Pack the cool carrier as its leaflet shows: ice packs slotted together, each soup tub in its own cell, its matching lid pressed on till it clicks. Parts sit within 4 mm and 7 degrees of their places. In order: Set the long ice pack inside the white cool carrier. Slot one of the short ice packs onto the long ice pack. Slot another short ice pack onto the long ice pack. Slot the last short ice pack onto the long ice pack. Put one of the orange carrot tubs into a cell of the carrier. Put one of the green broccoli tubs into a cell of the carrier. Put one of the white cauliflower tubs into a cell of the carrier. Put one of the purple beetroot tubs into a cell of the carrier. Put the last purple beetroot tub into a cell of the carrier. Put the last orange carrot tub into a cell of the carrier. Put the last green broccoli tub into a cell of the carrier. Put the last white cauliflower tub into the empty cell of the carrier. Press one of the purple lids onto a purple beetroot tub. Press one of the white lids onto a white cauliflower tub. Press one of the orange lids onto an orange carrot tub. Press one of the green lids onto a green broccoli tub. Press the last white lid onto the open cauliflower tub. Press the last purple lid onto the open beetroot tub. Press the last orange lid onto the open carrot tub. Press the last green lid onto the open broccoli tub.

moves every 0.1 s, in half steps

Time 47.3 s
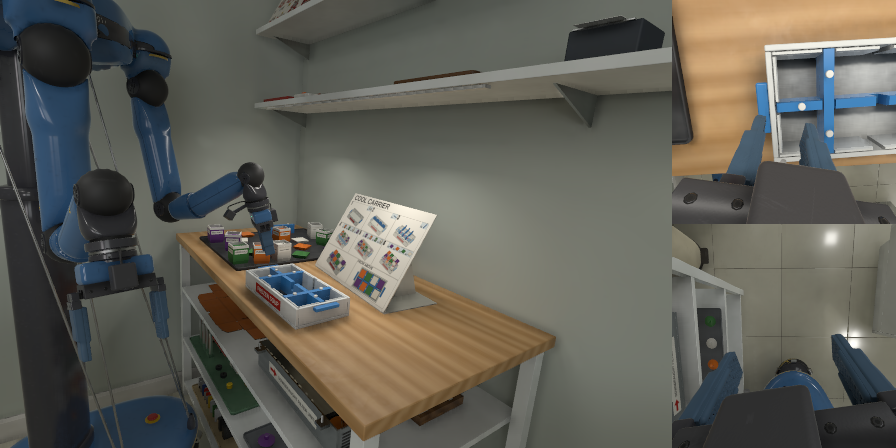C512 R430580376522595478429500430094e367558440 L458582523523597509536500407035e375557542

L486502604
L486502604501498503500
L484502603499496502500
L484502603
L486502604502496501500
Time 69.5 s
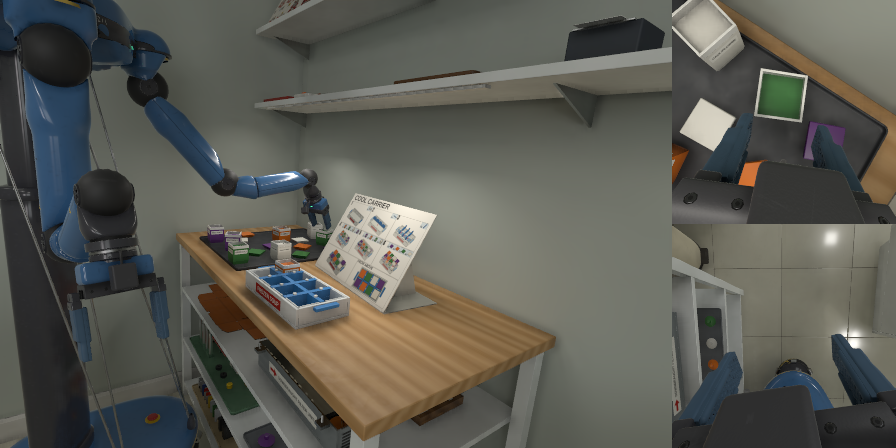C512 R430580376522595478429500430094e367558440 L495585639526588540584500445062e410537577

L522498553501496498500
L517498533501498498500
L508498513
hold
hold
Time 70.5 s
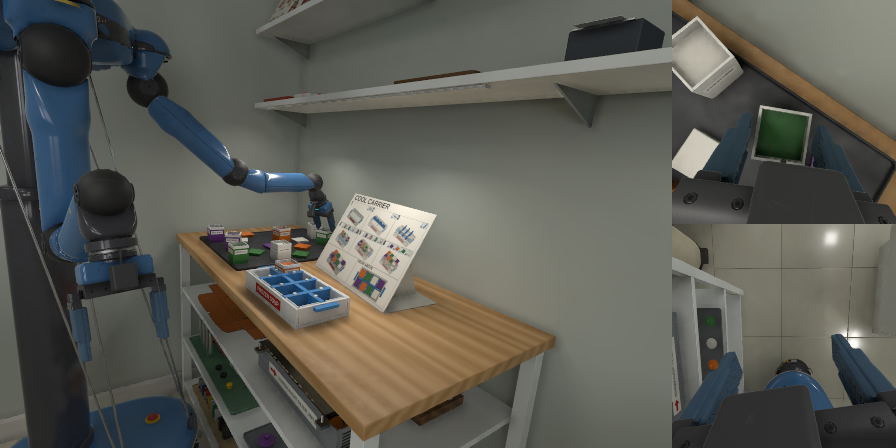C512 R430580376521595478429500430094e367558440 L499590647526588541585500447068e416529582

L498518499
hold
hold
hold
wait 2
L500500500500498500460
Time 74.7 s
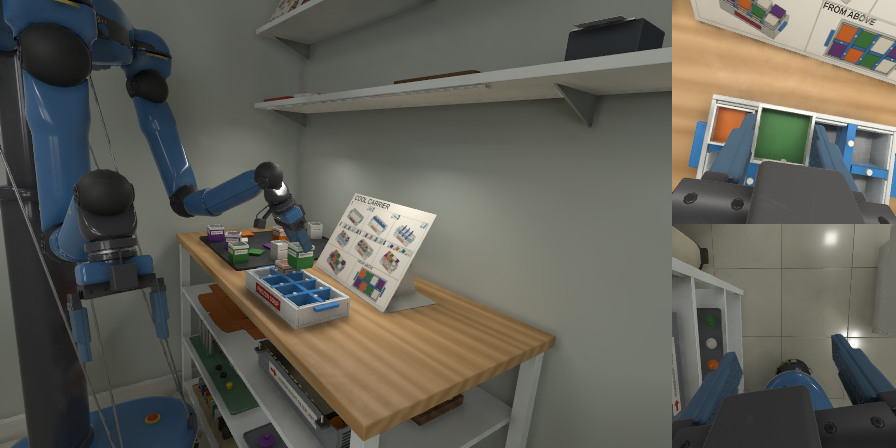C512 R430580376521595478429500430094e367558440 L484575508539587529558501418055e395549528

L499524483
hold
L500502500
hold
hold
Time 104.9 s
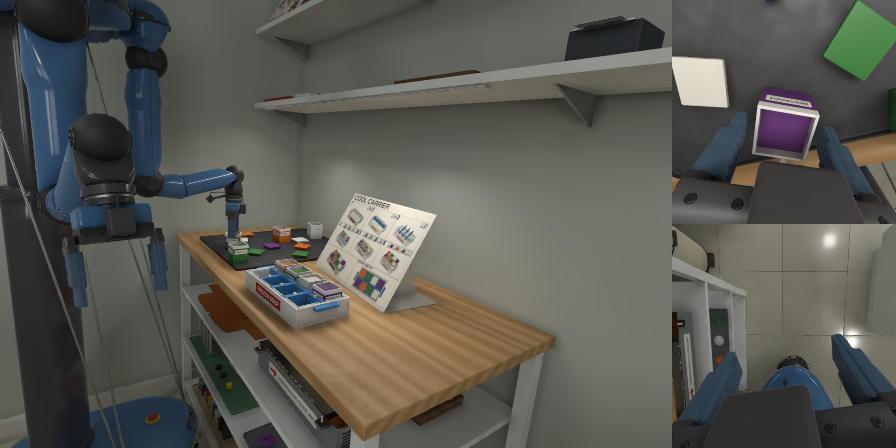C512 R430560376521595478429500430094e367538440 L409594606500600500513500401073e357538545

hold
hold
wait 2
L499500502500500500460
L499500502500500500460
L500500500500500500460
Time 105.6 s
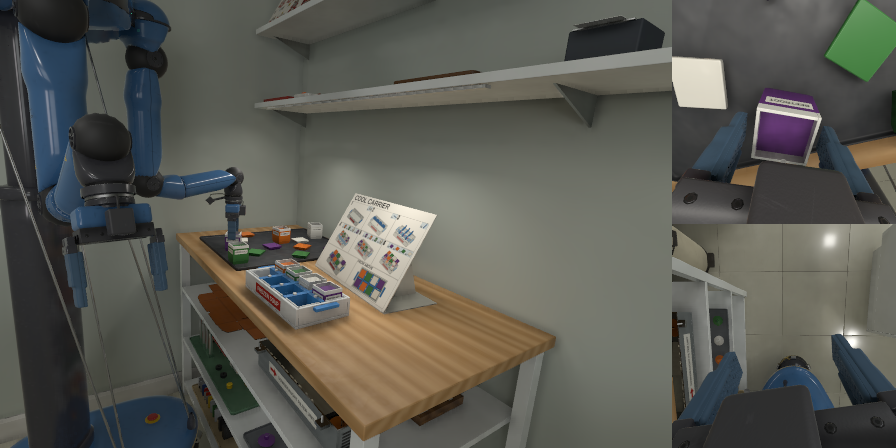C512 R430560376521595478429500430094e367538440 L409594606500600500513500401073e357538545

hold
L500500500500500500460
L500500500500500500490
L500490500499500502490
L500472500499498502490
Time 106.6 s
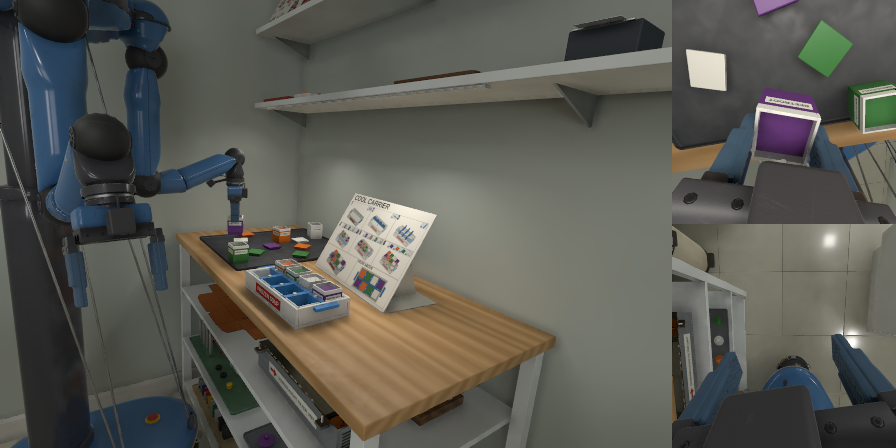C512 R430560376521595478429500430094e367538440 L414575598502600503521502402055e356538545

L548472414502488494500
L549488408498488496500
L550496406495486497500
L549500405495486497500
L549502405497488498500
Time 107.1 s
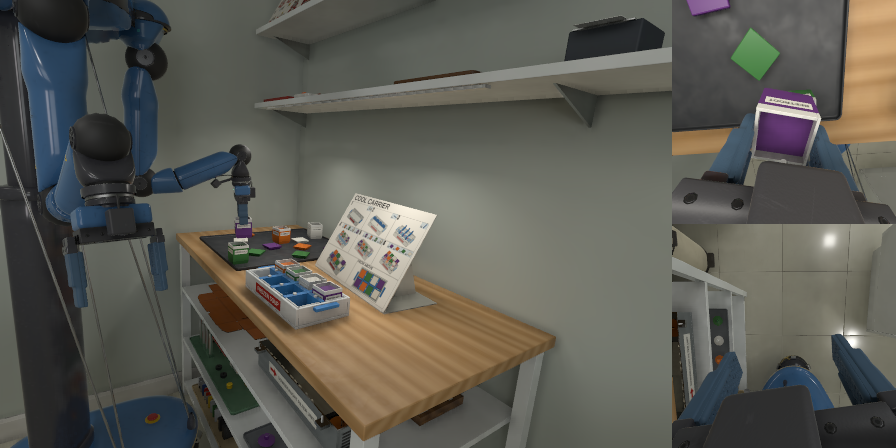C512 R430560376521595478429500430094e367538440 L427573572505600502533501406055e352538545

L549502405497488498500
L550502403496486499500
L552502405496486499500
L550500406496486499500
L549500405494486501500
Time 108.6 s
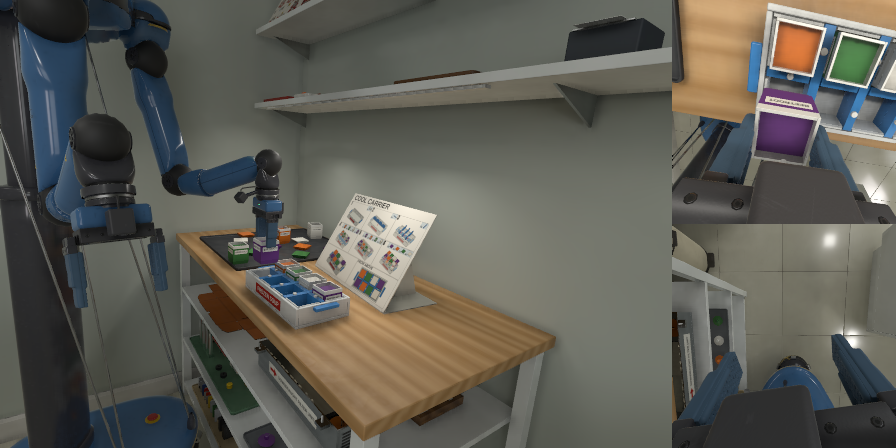C512 R430560376521595478429500430094e367538440 L457574511500600500558500418055e385534538

hold
hold
L501516498
L499534497
L499538497
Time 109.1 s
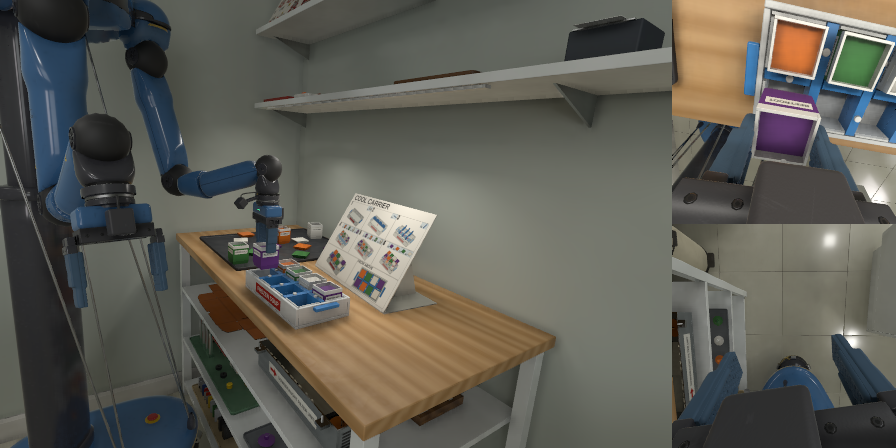C512 R430560376521595478429500430094e367538440 L458579511499600500558500418055e384534538

L501534498
L500530500
L497526501
L497524501
L500524500
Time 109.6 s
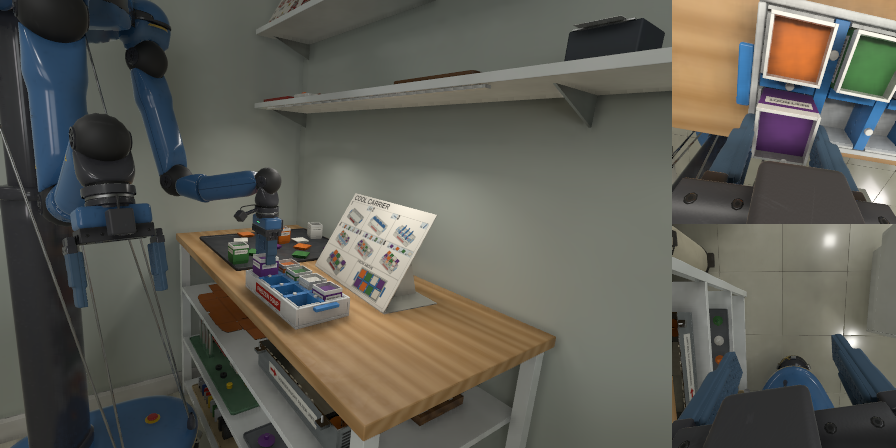C512 R430560376521595478429500430094e367538440 L458587511500600500558500418055e383535539

L500524500
L500524500
L498524499
L500520500
L500510500
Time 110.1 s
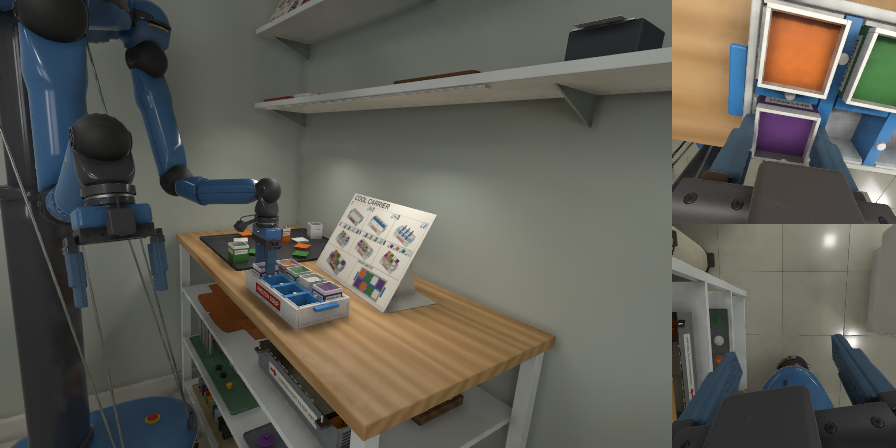C512 R430560376521595478429500430094e367538440 L458593511500600500558500418055e383535539

L500502500
hold
hold
L500502500500500500510
L500502500500500500507
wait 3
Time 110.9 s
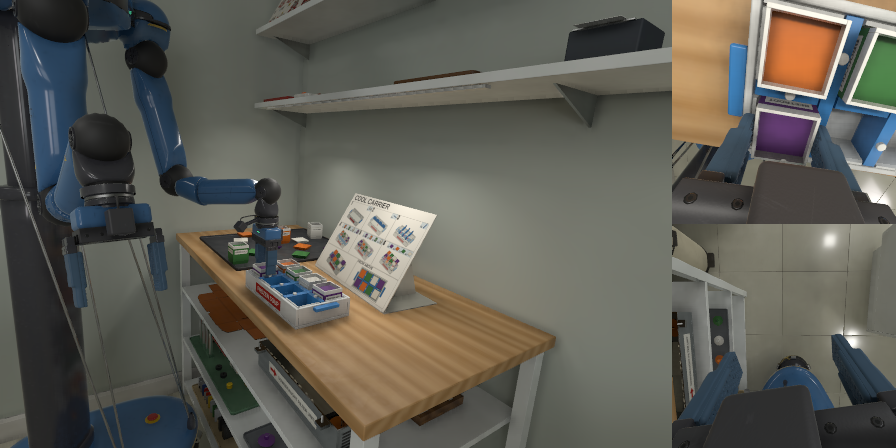C512 R430560376522595478429500430094e367538440 L458594511500600500558500418063e383535539

hold
L499490502
L499472502
L498458513
L498450535
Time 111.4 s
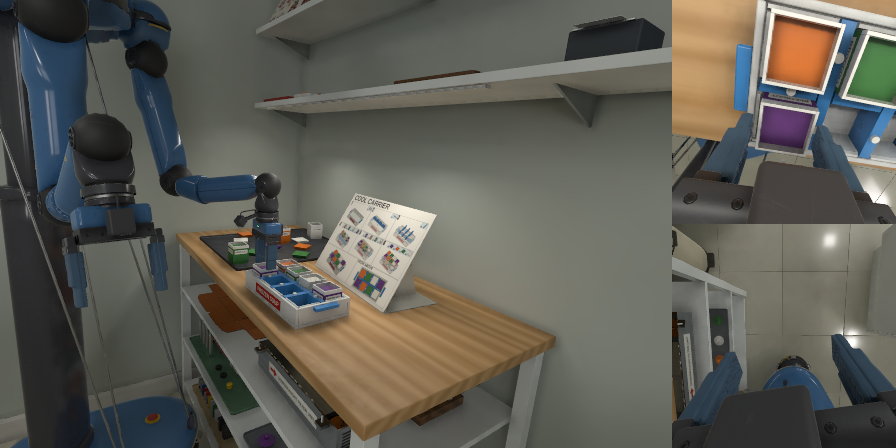C512 R430560376521595478429500430094e367538440 L458588512500600500558500418062e382535539

L497458563500498500500
L496478586
L494494599500498500500
L493500604500498500500
L493504604502498501500
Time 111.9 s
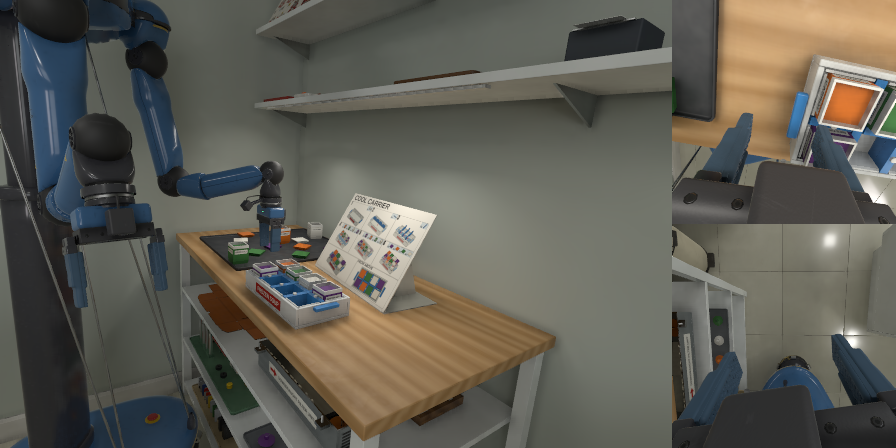C512 R430560376522595478429500430094e367538440 L456583535500600499559499419062e378536545

L494504602502498501500
L494504602
L494504602501496498500
L494504602
L493504604502498501500
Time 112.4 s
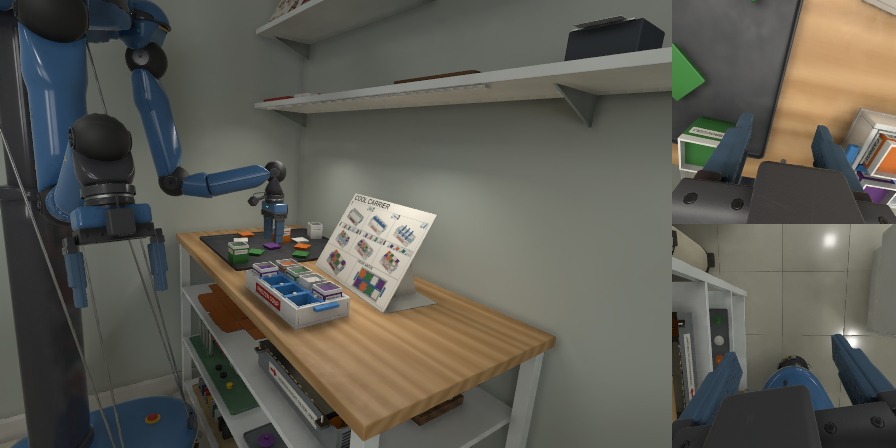C512 R430560376522595478429500430094e367538440 L455584563501600499561499421062e377537551

L493504604502498501500
L494502602
L496502603503498499500
L496504603502496501500
L494504602
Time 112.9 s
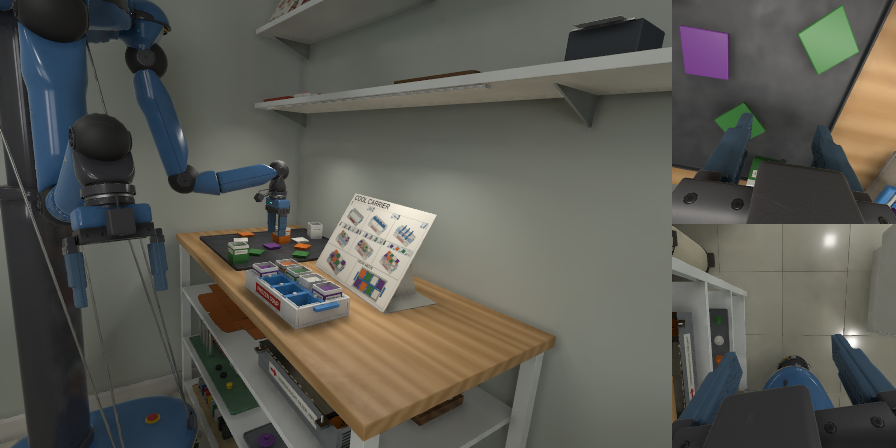C512 R430560376522595478429500430094e367538440 L454585592500600499563500422062e382535558

L493502604501498498500
L493502604501498498500
L494504602502496501500
L496502603
L494502602
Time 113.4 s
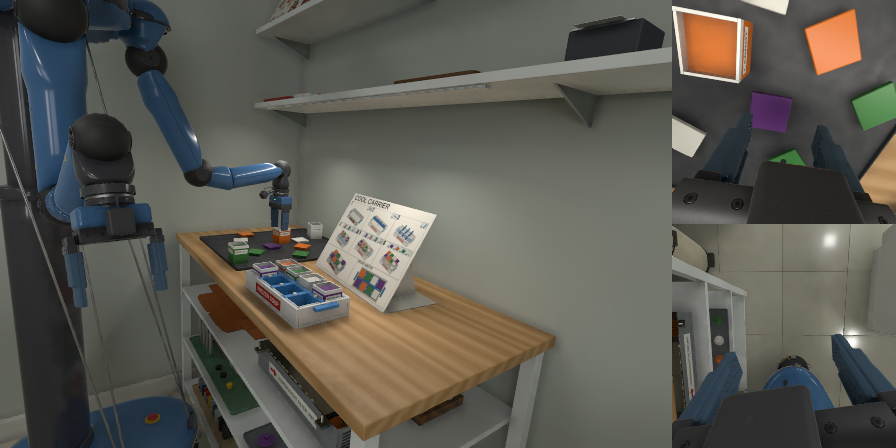C512 R430560376522595478429500430094e367538440 L452586620500600499565500424062e389530572

L494502595501498498500
L494502585
L496500567
L498500549502498501500
L499500531
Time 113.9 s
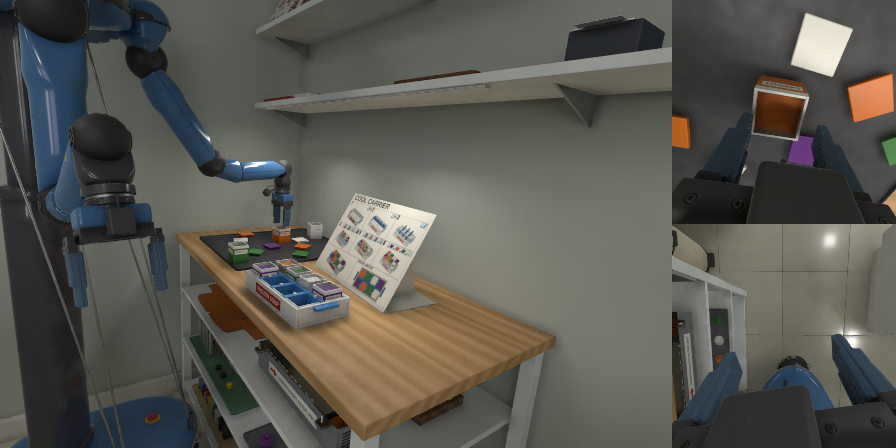C512 R430560376522595478429500430094e367538440 L451587642500600499566500425062e395522585

hold
hold
hold
hold
L500514500500500500511
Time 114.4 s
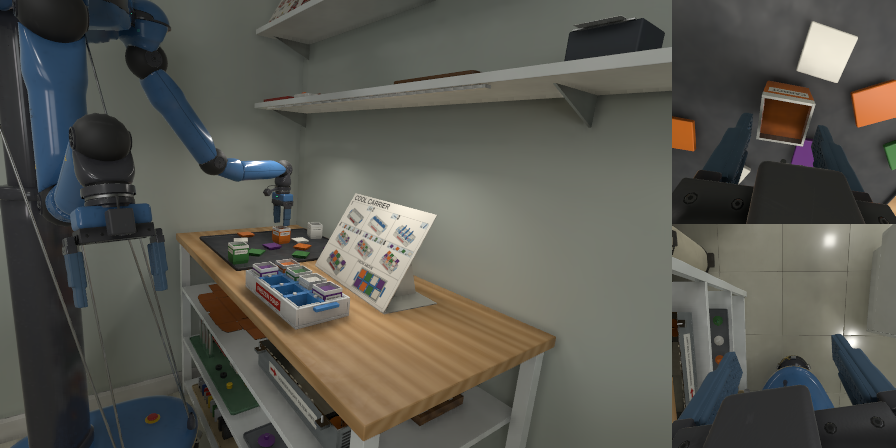C512 R430560376521595478429500430094e367538440 L451587643500600500566500425062e396521586

L500530500
L501534498
L501530498
L500518500
hold
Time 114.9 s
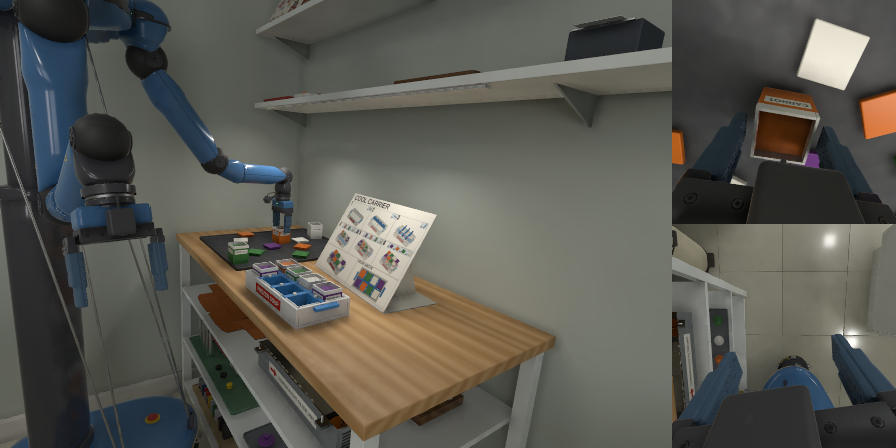C512 R430560376521595478429500430094e367538440 L451594643500600500566500425073e397520587

hold
hold
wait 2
L500500500500502500460
L500500500500502500460
L498500499500500500460
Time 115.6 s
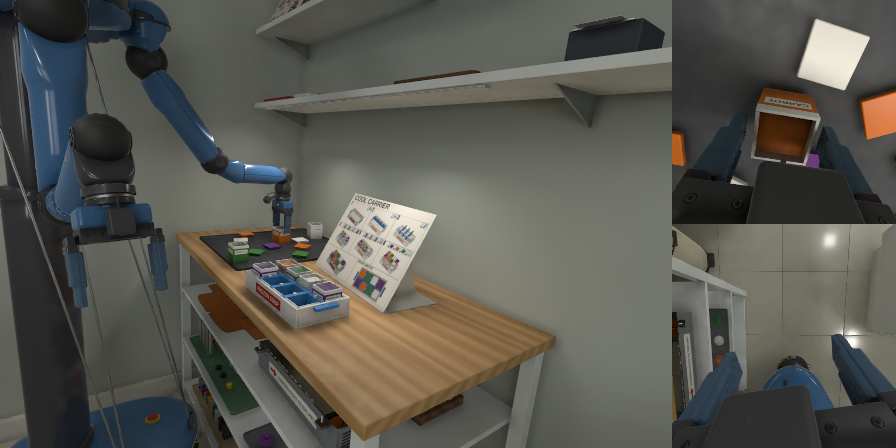C512 R430560376521595478429500430094e367538440 L451594643500600500565500424073e397520587

hold
hold
L500498500500500500460
L500498500500500500490
L500498500500500500490
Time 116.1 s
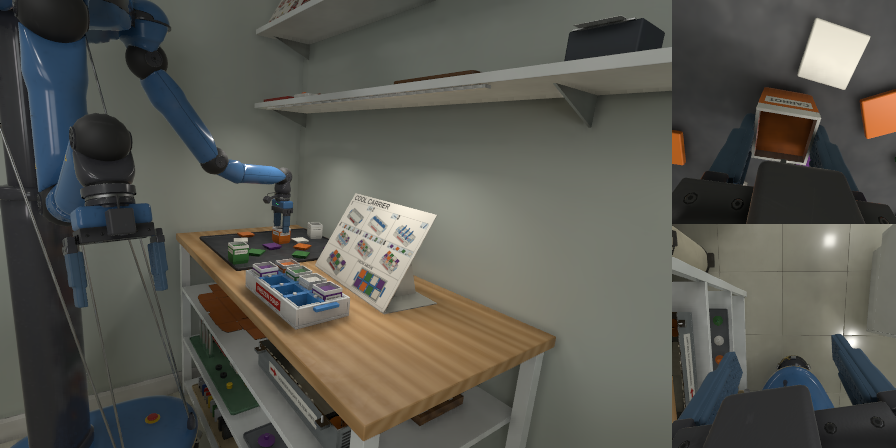C512 R430560376521595478429500430094e367538440 L451594643500600500565500424055e396520587

L500488500500500500490
L500470500
L501448496
L502426487
L504420464500502500500
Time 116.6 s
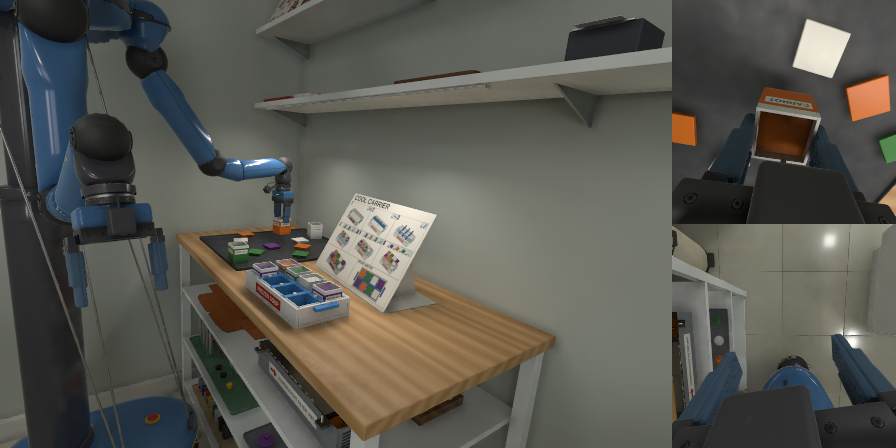C512 R430560376521595478429500430094e367538440 L451581641500600500565500424055e395522585

L507432435
L511452408
L512474395500502500500
L513490391
L513498391497502501500
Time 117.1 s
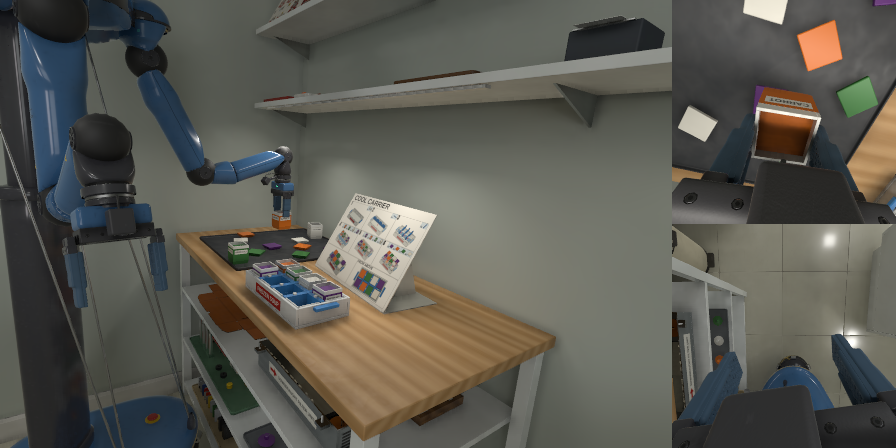C512 R430560376521595478429500430094e367538440 L454572615500600501564500423055e390529571

L514500389497502501500
L514500389500502500500
L514500389500502500500
L514500389498502499500
L514502389498502499500
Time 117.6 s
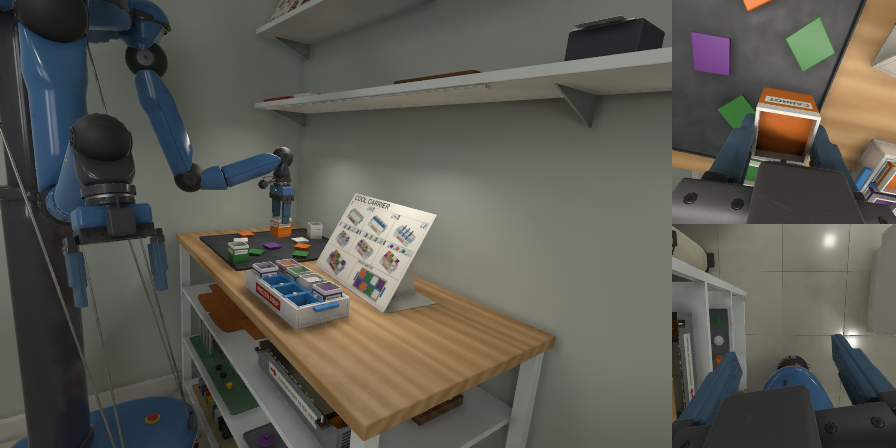C512 R430560376521595478429500430094e367538440 L458573584500600500562500422055e385534558

L513502391498502499500
L513500391498502499500
L514500389500504500500
L514500389
L514500389
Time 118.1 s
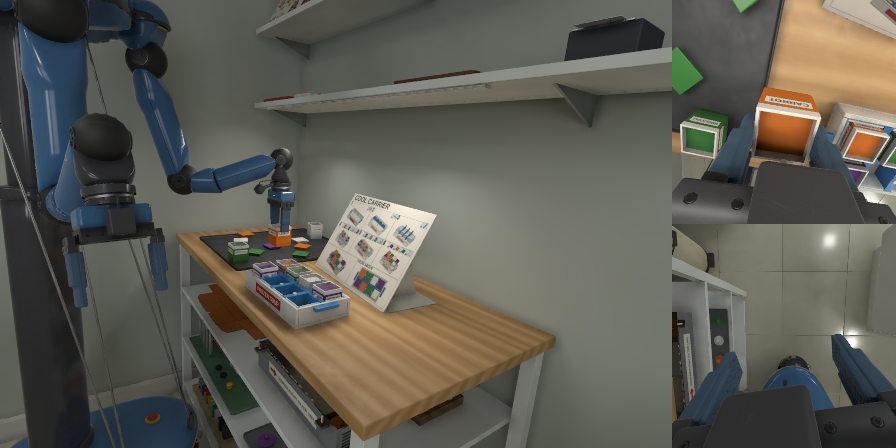C512 R430560376521595478429500430094e367538440 L461573554501600501561500420055e383535550

L514500392497502501500
L514500392
L513500391499502502500
L514500389
L516498390498502499500
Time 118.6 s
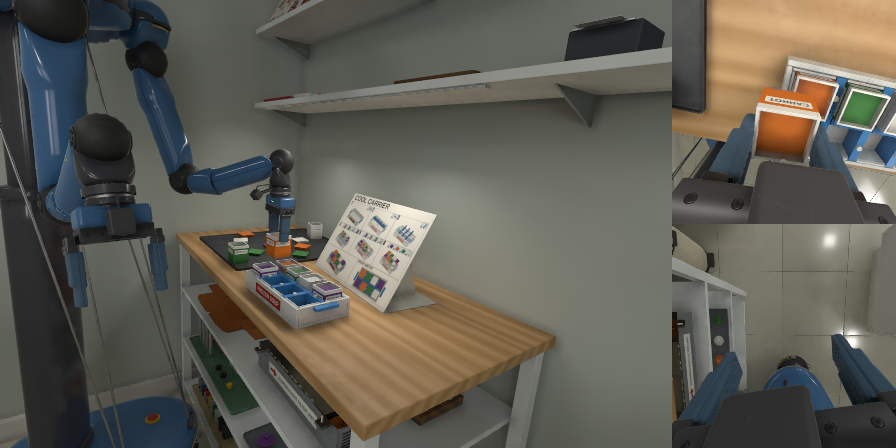C512 R430560376521595478429500430094e367538440 L465574524499600501559501419055e388533542

L514500389498502499500
L512500395498502499500
L512498407
L509498425498502499500
L508498445
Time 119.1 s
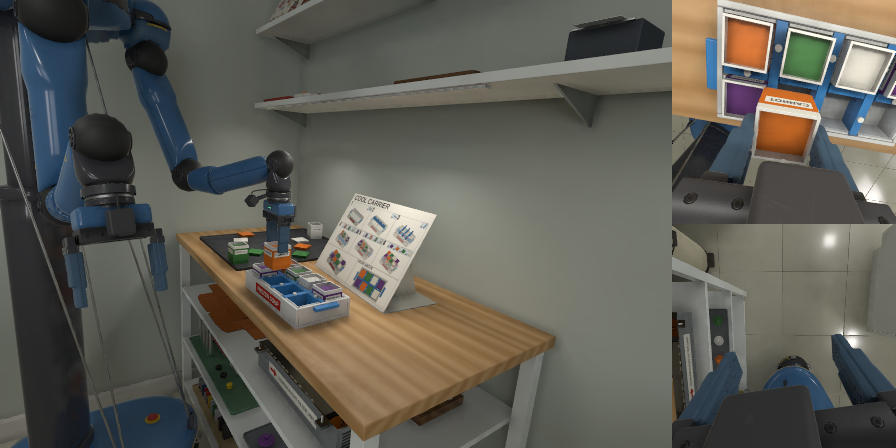C512 R430560376521595478429500430094e367538440 L467574499500600500558500418055e395529532

L505498467
hold
hold
hold
hold
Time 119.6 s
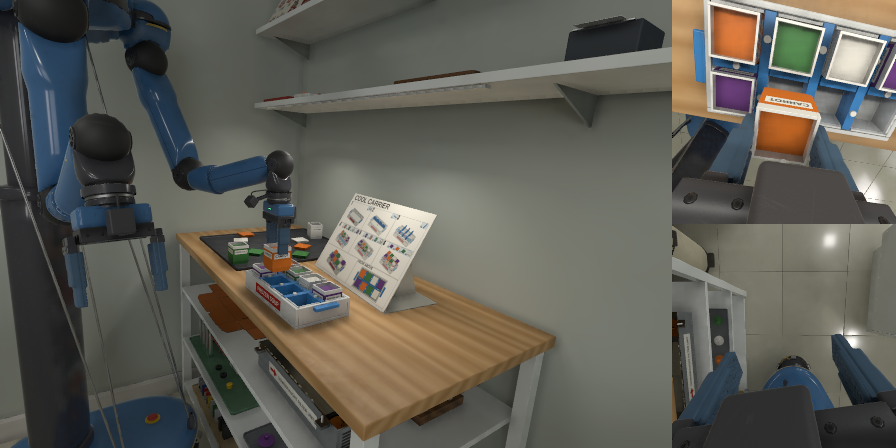C512 R430560376521595478429500430094e367538440 L468574496500600500558499418055e396528530

L500518500
L500536500502500501500
L498538499
L500532500
L500530500
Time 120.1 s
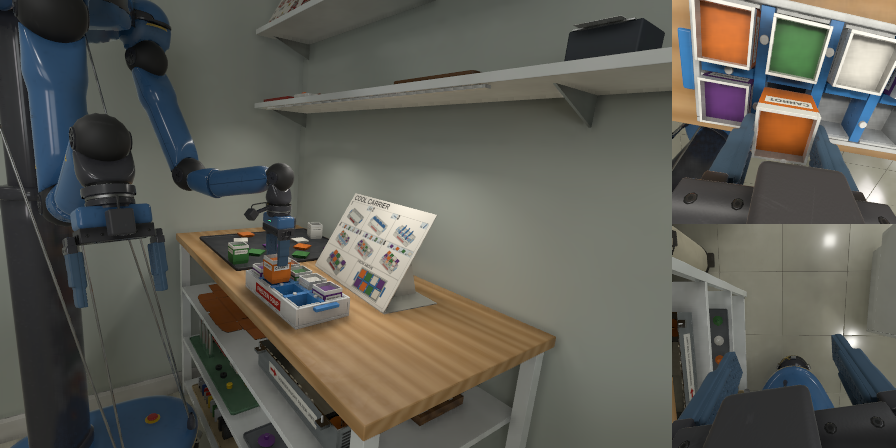C512 R430560376521595478429500430094e367538440 L468583496500600500558501418055e396529530

L500526500
L497524501
L497524501
L500526500
L500524500
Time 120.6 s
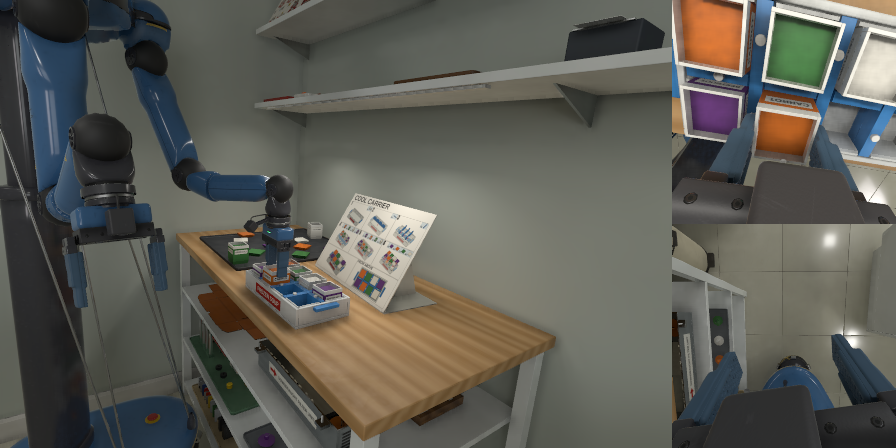C512 R430560376521595478429500430094e367538440 L468590496500600500558501418055e396529530

L500522500
L500520500
L500512500
hold
hold
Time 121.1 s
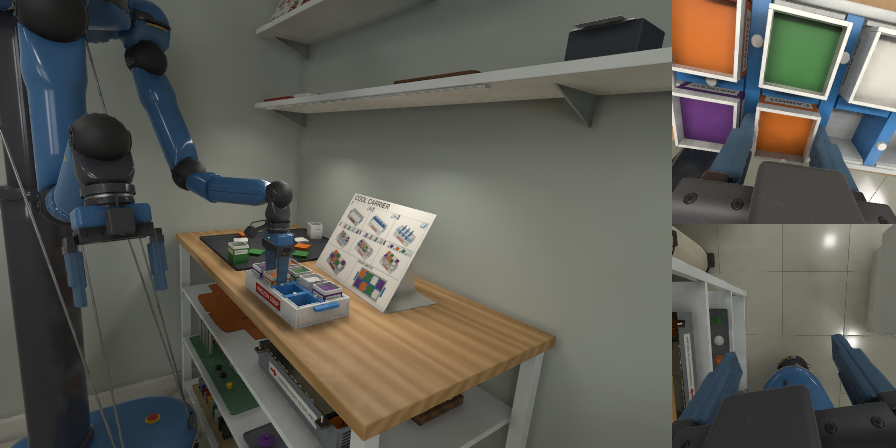C512 R430560376522595478429500430094e367538440 L468593496500600500558500418055e396528530

hold
L500500500500500500500
hold
hold
hold
L500498500
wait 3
L500498500500500500510
L500500500500500500507
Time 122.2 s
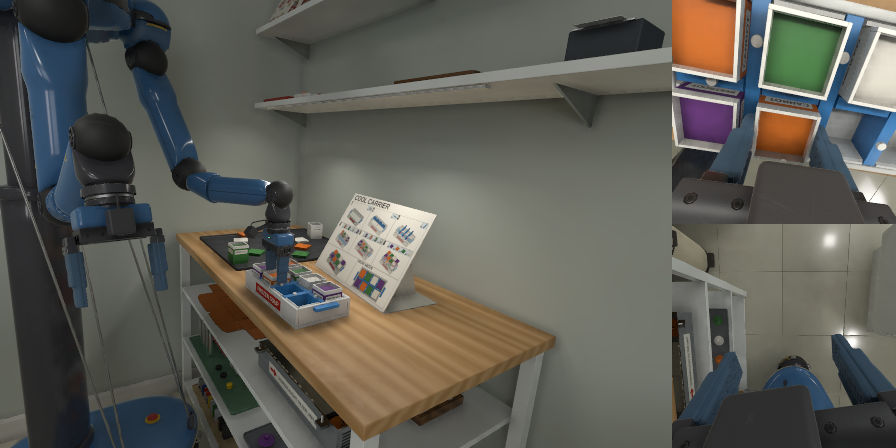C512 R430560376521595478429500430094e367538440 L468593496500600500558500418057e396529530

hold
hold
hold
L499490502
L497474501
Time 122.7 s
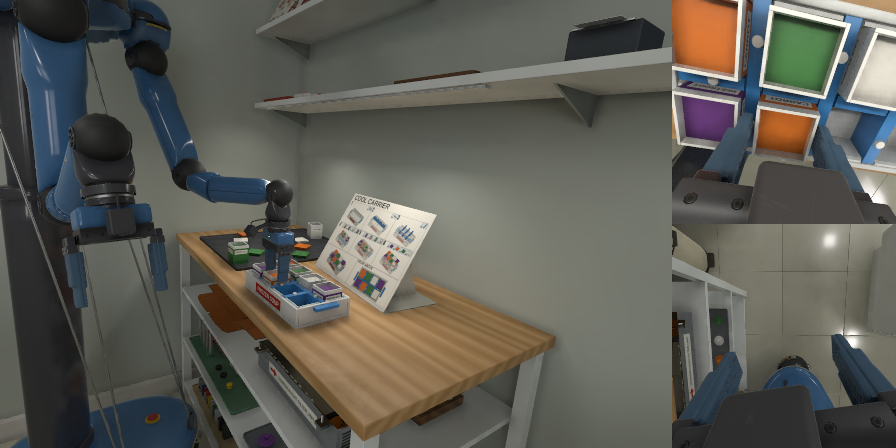C512 R430560376521595478429500430094e367538440 L468592496500600500558500418062e396529530

L489462512
L479454532500502500500
L466462554
L454482573
L447498583
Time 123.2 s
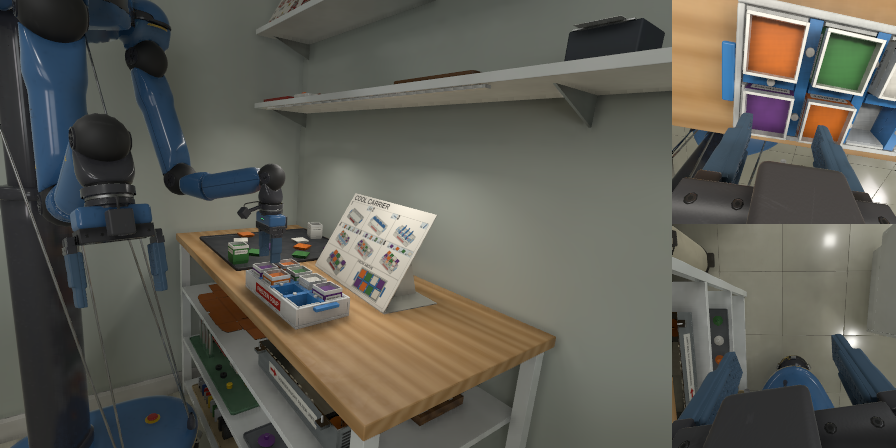C512 R430560376521595478429500430094e367538440 L461583507500600500557500418062e387533536

L445504586
L446504584502502501500
L446506584
L448506585
L448506585
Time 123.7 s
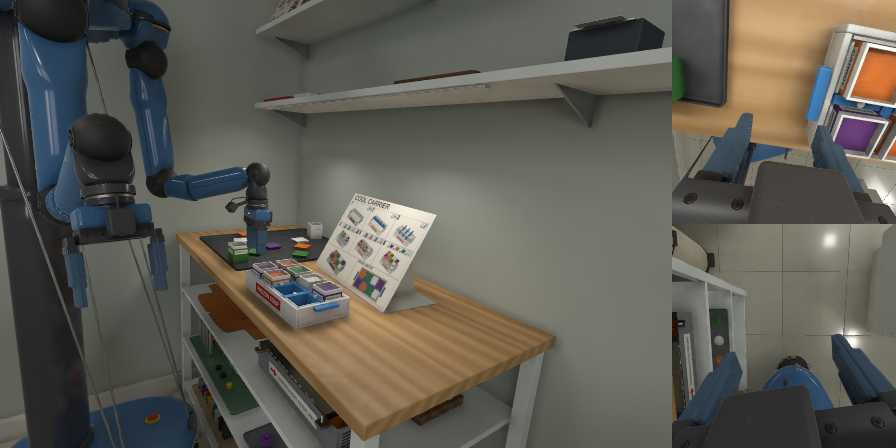C512 R430560376522595478429500430094e367538440 L445584533500600500556500417062e369538546

L446506584502502501500
L445504586
L446504584500502500500
L447506583
L451506578
